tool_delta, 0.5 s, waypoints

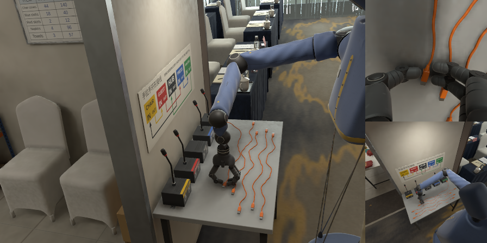R 105 1079 1399, -1 100 -8, 97 -1 -22, 20, tips 0 -21 158, 15 21 160, -15 21 160. Base. Camera 1085, -5 45 89, 99 10 0

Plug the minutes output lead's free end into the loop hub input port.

R500500500500500500487t500505500i500491500m500491500 B500501500
